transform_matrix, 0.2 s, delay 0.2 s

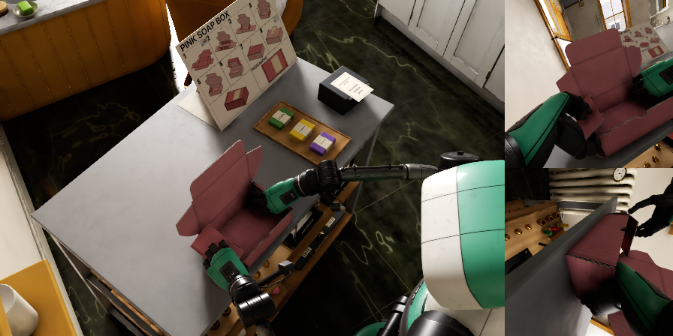R 602 -119 768, 79 -12 -61, 6 99 -12, 3, tips 15 36 124, 24 55 125, 3 54 125, -13 52 121, -27 52 109. L 531 97 828, 29 -39 -87, -92 12 -36, 49, tips 15 -14 124, 21 -80 125, 2 -75 124, -12 -82 123, -28 -82 109. Base. Camera 172 475 1904, 36 -47 -81, -80 -60 -1
right matrix: -0.614 0.058 0.787 0.602 -0.060 0.991 -0.119 -0.119 -0.787 -0.120 -0.605 0.768; gripper: 0.003; thumb: 0.015 0.036 0.124; index: 0.024 0.055 0.125; middle: 0.003 0.054 0.125; ring: -0.013 0.052 0.121; little: -0.027 0.052 0.109
left matrix: -0.249 -0.924 0.288 0.531 -0.912 0.124 -0.392 0.097 0.326 -0.361 -0.874 0.828; gripper: 0.049; thumb: 0.015 -0.014 0.124; index: 0.021 -0.080 0.125; middle: 0.002 -0.075 0.124; ring: -0.012 -0.082 0.123; little: -0.028 -0.082 0.109
base: 0.000 0.000 0.000

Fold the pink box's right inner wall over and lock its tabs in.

right matrix: -0.617 0.056 0.785 0.602 -0.063 0.991 -0.119 -0.119 -0.785 -0.123 -0.608 0.764; gripper: 0.000; thumb: 0.020 0.073 0.105; index: 0.019 0.036 0.116; middle: 0.004 0.046 0.120; ring: -0.012 0.048 0.120
left matrix: -0.518 -0.849 0.107 0.561 -0.854 0.508 -0.113 0.148 0.042 -0.150 -0.988 0.850; gripper: 0.050; index: 0.021 -0.079 0.125; middle: 0.002 -0.079 0.125; ring: -0.012 -0.081 0.122; little: -0.028 -0.083 0.109
